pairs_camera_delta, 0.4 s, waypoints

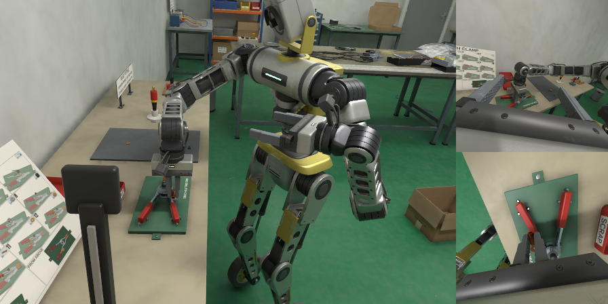R -161 121 968, -6 87 48, -100 -2 -7, 11. L 91 -63 751, -85 -24 48, 53 -40 74, 110. Base. Camera 648, 6 -87 -48

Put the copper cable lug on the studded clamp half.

R: position x=+0 y=+3 z=+2 rotation rx=-0.1 ry=+0.1 rz=+0.1 grip=-11 | L: position x=+0 y=+0 z=+0 | base forward=+0 left=+0 turn_left=+0.0
